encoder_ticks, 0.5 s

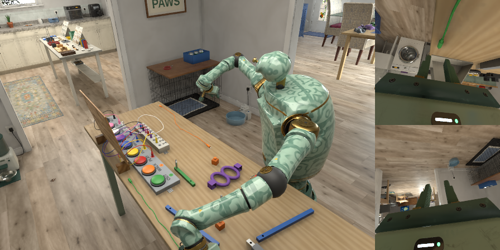R joints 153 69 -147 118 157 -160 52, 362 -495 147, -39 -59 -71, 84 -55 -1, 33. L joints 108 56 -120 51 108 -116 -21, 487 677 57, -41 59 -70, -83 -56 2, 33. Torso joints 212. Base. Camera 539 1050 836, 1 -86 -50, -100 2 -6
3792,2832,375,3390,3834,226,2637,33,3275,2681,685,2623,3274,731,1806,33,212,0,0,2048

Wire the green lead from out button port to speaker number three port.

3794,2830,371,3391,3832,229,2635,33,3276,2681,686,2625,3270,739,1805,33,212,0,0,2048
